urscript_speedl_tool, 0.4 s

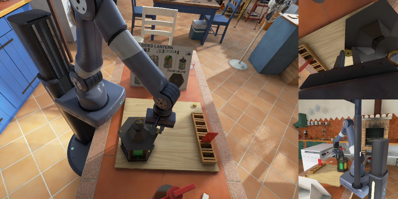R 79 559 312, -2 100 0, -99 -2 12, 24. Base. Camera 748, 6 75 66, 100 -8 0

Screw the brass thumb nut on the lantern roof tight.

speedl(in_tool([0.000, -0.002, -0.002, 0.01, 0.00, 1.91]), a=5)
rq_move(255)
set_base([0.000, 0.000, 0.000])
